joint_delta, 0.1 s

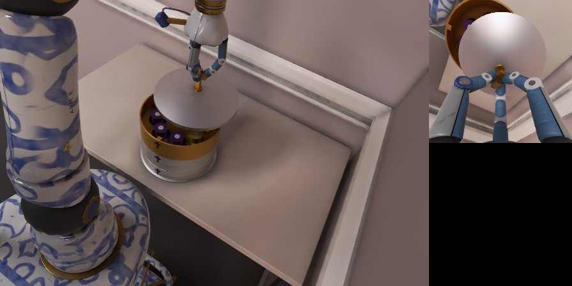R joints -15 6 -18 98 2 78 -7, 446 -16 245, -3 -1 -100, 100 5 -3, 7, tips 0 -15 147, 8 5 145, -8 5 145. Torso joints 449. Base. Camera -44 -277 664, 60 23 -77, 51 -85 14

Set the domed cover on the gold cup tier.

R489444508570483492526493t500511495i498493498m502493497 B500500500
